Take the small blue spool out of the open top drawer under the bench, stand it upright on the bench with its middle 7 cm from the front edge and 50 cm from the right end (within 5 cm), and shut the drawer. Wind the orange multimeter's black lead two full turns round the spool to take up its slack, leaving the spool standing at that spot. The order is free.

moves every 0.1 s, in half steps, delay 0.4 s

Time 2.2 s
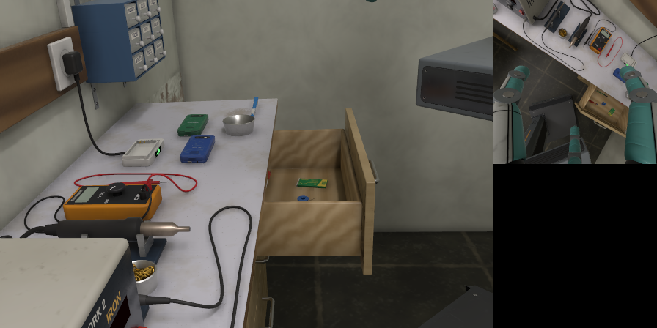C523 R524510402457590500502502600142t500418647i571541647m429541647e604408440

R501498502
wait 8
R502500506t500501500i499500500m501500500
R502514523505494496500t500512500i490494500m510494500
R503530545511488492500
R503550570516480485500t500511499i491495499m509495499
R504564589520474480500t500507499i491495499m509495499
R504572602520472477500t500506500i490495500m510495500
R505574606520470477500t500505500i490494500m510494500
R505574606516472478500t500506500i489494500m511494500
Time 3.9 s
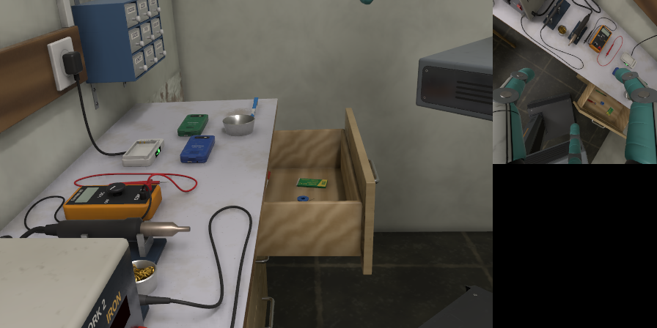C523 R524513407459591501498498600126t500429647i561535647m439535647e602409440

R506576605515472476500t500507500i490494500m510494500
R506576605510474477500t500508500i490494500m510494500
R506576605509474476500t500508500i490494496m510494496
R505576606506474478500t500509500i490494493m510494493
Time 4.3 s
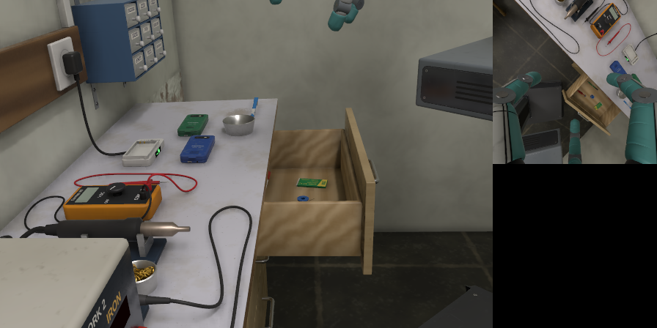C523 R525526424471595506480488597104t500437647i551529647m449529647e594411442

R505576606504474479500t500509500i489494488m511494488
R505576606501476482500t500509499i489494489m511494489
R507574607500476483500t500512493i496498494m504498494
R507574607498476484500t500512490i497498497m503498497
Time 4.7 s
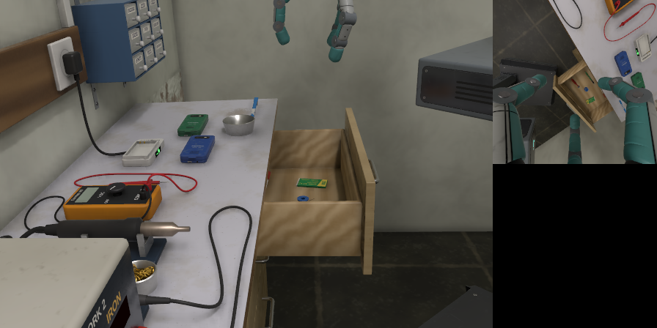C523 R526538440482598508465486592082t500445647i540523646m460523646e585414445

R507576607496476485500t500513488i498498499m502498499
R507576607494476489500t500510494i499499499m501499499
R507576607494476492500t500506499i491494495m509494495
R507576607495474496500t500498501i499499500m501499500
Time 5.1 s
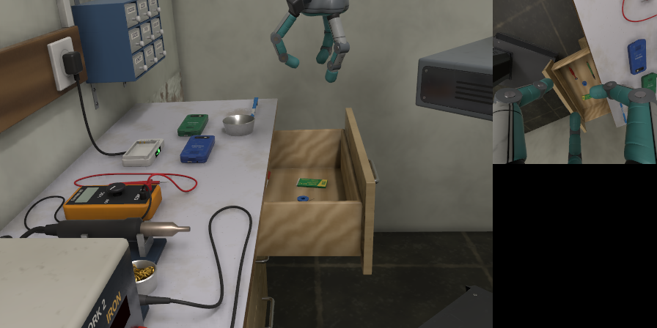C523 R527553460494600507448491585053t500459643i527516634m473516634e568423457

R508576604496474498500t500499498i500500501m500500501
R508578601496474498500t500501497
R506580595497474500500i496498498m504498498
R504584582498478501500t500507497i488494493m512494493
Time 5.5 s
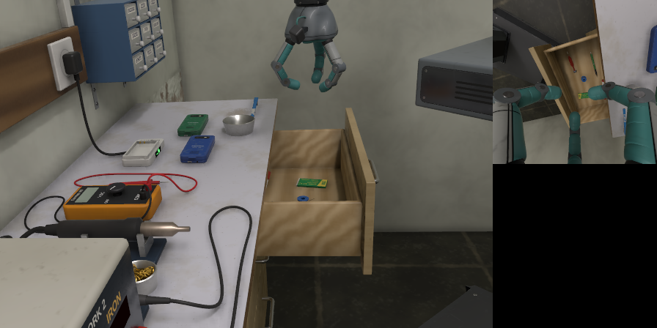C523 R528565477500600503437497578041t500471635i525514632m475514632e560430468

R501590569498482501500t500501500i501501500m499501500
R500598550500486503500
R498604534501490502500
R494610519501494502500
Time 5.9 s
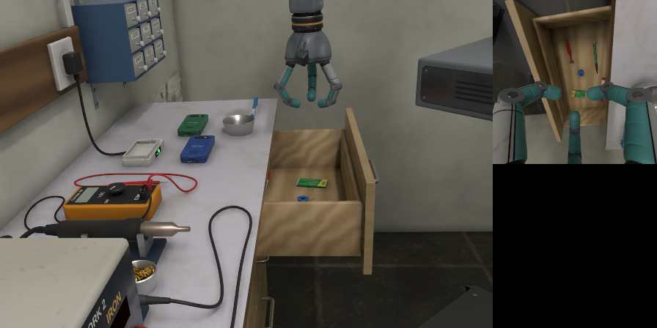C523 R529581496501600500424501566037t500471633i522513631m478513631e552445487

R493610508
R494596502
R497572500
R497540500
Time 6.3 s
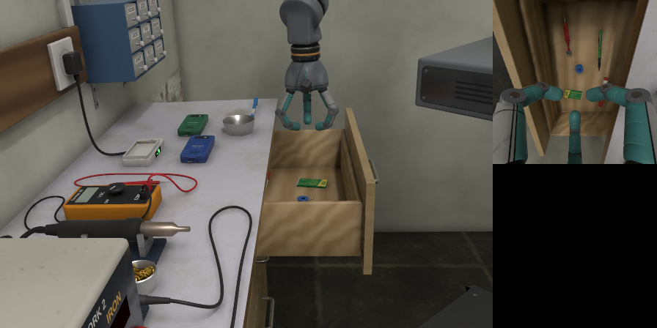C523 R529598505501600499419501559039t500472633i524514632m476514632e546462496

R500518500
R500502500501500502500
hold
hold
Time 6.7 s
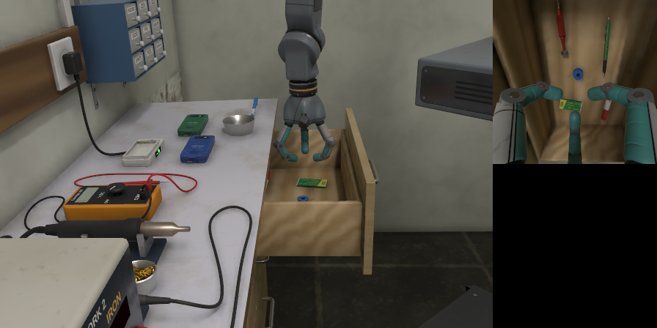C523 R528614505501600499419501559041t500472633i525514632m475514632e541475498

R502498499
R502502499500502500500
R502516499500508500500
R499534498500518500500
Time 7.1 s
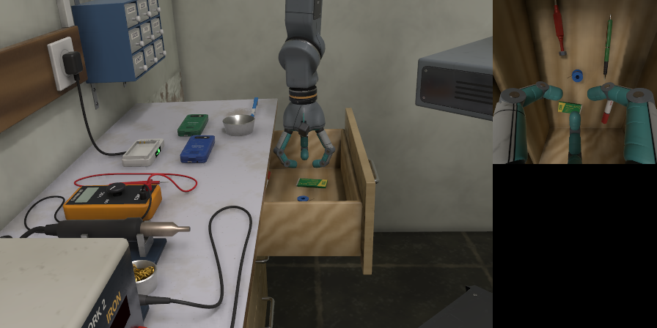C523 R527616505500600500419500559041t500472633i525514632m475514632e541476498

R496556498498530501500
R495572496500536503500
R496578495501536502500
R498574497501530502500
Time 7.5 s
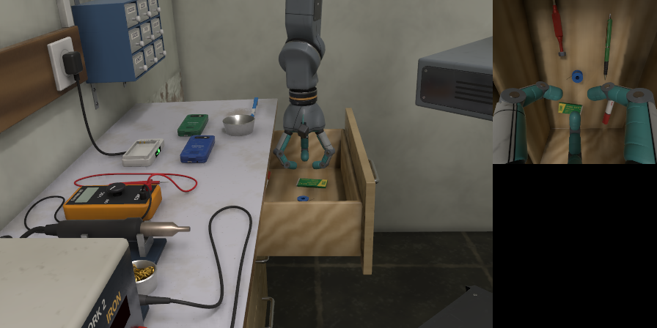C523 R527618505501600500422501562041t500472633i525514632m475514632e540478498

R499564498500520500500
R498552501500510500500
R500538500
R500528500
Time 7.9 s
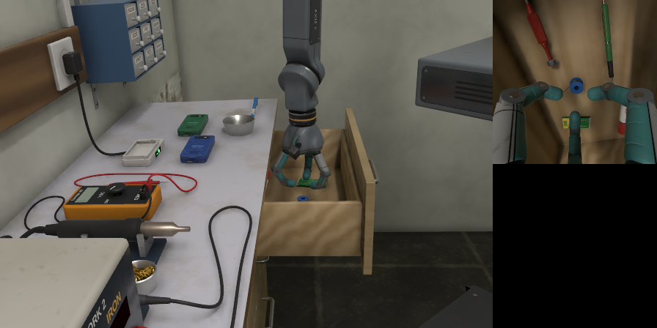C523 R527630504500600500435500576041t500472633i525514632m475514632e538487499

R500516500501500502500
R500506500
hold
hold
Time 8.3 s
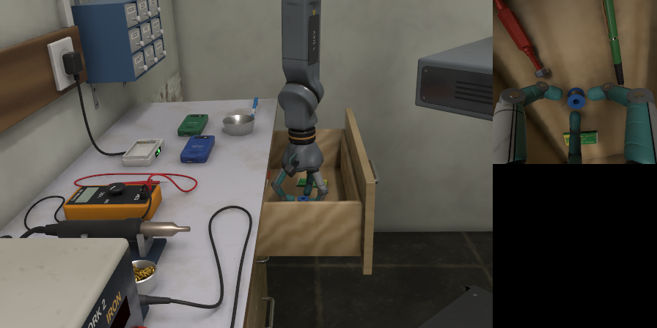C523 R526639504500600499440501580041t500472633i525514632m475514632e537499499

hold
hold
hold
R503496500
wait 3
Rt500506500i495497501m505497501
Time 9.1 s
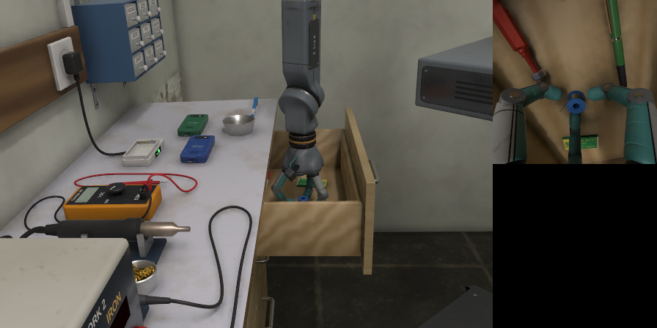C523 R526640504500600500440500580041t500472633i525514632m475514632e537500499

Rt500501500i499499500m501499500
Rt500503498i496498498m504498498
Rt500503500i495497500m505497500
Ri496498500m504498500
Rt500503501i497498501m503498501
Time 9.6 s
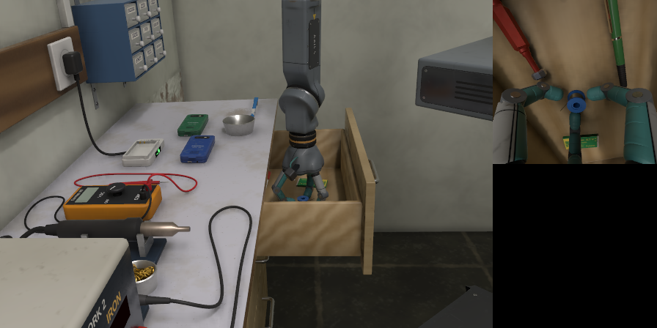C523 R526640504500600500440500580036t500474633i523513633m477513633e537499499

Rt500503500i496498500m504498500
Rt500503500i496498500m504498500
Rt500504500i501500500m499500500
Rt500500499i498499499m502499499
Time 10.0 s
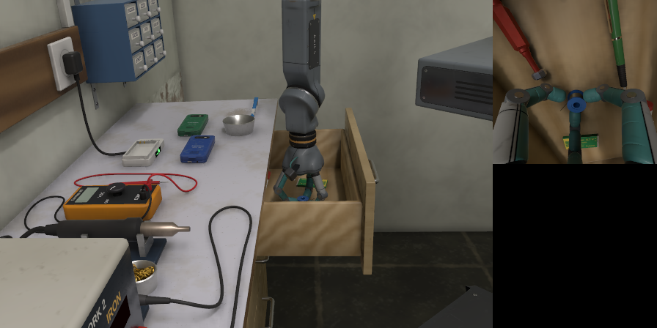C523 R526640504500600500440500580027t500478633i519511632m481511632e537499499

Rt500501498i495498497m505498497
Rt500502497i492496495m508496495
Rt500504498
Rt500505498i494496497m506496497
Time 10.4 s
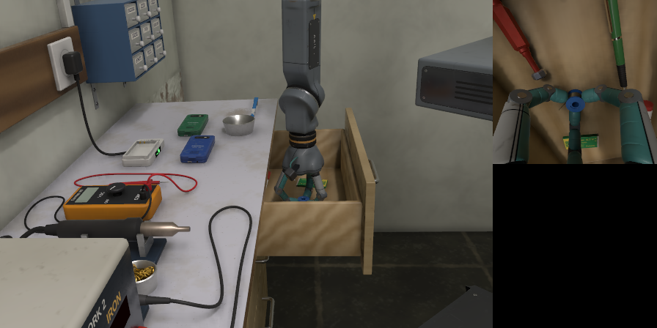C523 R526640504500600500440500580024t500481633i518510633m482510633e537499499

Ri495497498
hold
hold
R503476500
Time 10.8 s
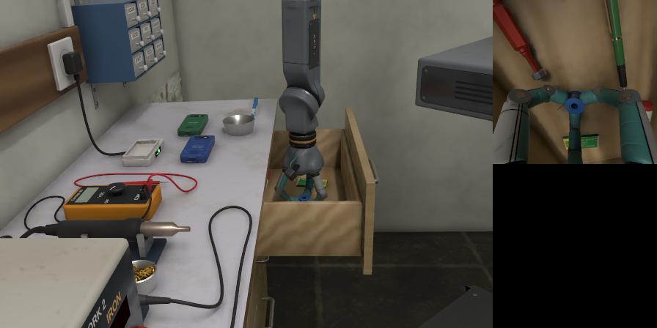C523 R526640504500600500440500580019t500481631i515508631m485509631e537500499

R506450501
R507420500
R510402497
R511388494
R509382488499500498500
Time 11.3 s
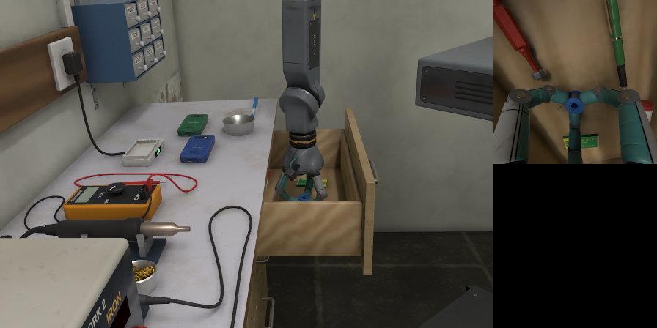C523 R526639504500600500440500580019t500481632i515508631m485509632e537496499

R506376481
R502372476498500497500i496496498m505495497
R501370472
R497374470
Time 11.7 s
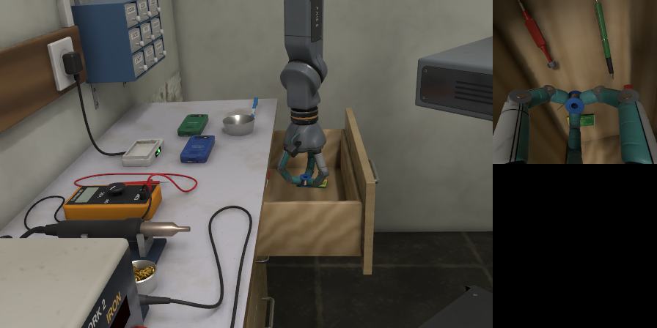C523 R528622504499600500440499580019t500481632i515508631m485509632e540479498

R487386460500502500500
R473404450
R453432437500504497500
R436456428500506497500
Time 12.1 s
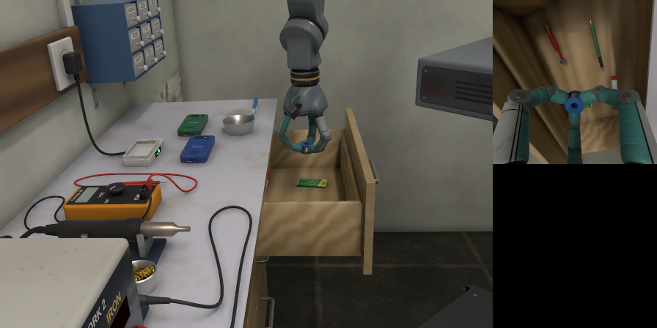C523 R528603500500600499440501580019t500481632i515508632m485508632e543463493

R422476419500510497500
R413490413499512498500
R406498408499514498500
R405500406500516500500
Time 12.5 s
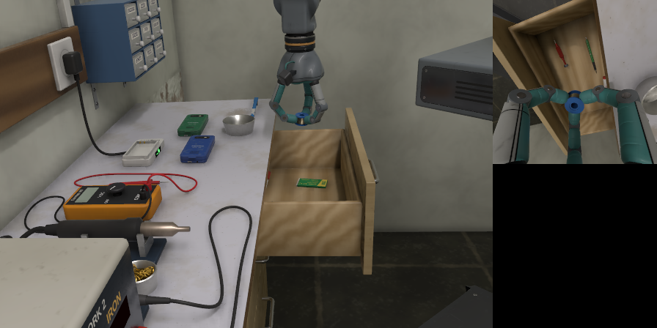C523 R522584491501600500441501581019t500481632i515508632m485508632e547448480

R405498406501518502500
R408498407500520503500
R410500410498520504500
R414506415498520504500
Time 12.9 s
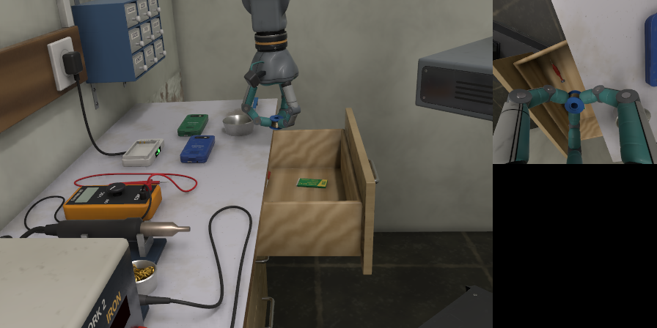C523 R507583475502600500447501585019t500481632i515508632m485508632e542451467

R431520431498516504500
R451534451500512503500i497496497m504496497
R474544475500506503500
R490546490
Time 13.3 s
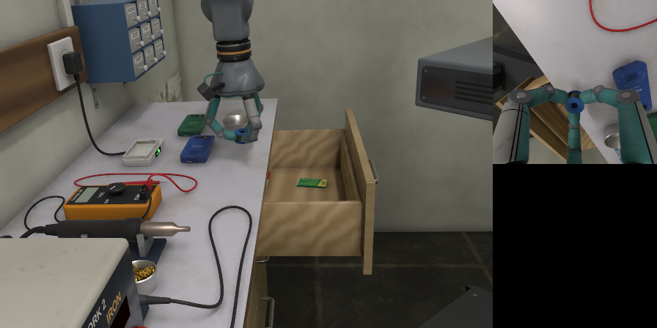C523 R491583459502600500458501591019t500481632i515508632m485508632e537458456

R499536498
R501524502
hold
hold
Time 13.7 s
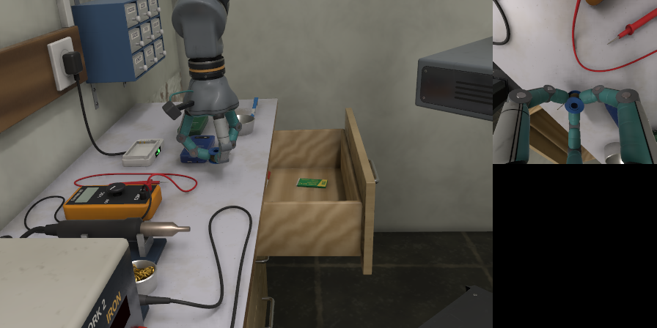C523 R482589451501600500464500593019t500481632i515507632m485508632e532467452

hold
hold
Rt500503498i498498499m502497498
Rt500501500i499500500m501500500
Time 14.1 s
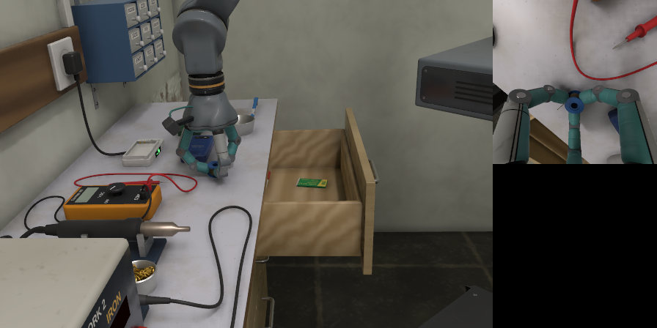C523 R482593451500600500464500593019t500481632i515507632m485508632e532469452

Rt500498500i502501500m498501500
Rt500496500i504502500m496502500
Rt500491501i508505500m492504500
Rt500492500i508505500m493505500
Rt500496500i505504500
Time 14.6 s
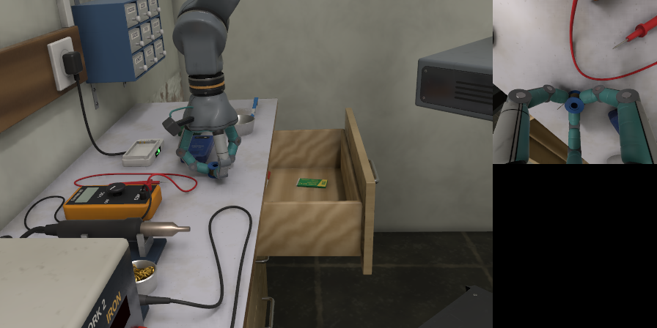C523 R482593451500600500464500593021t500480632i516508632m484509632e532469452

hold
Rt500501500
hold
hold
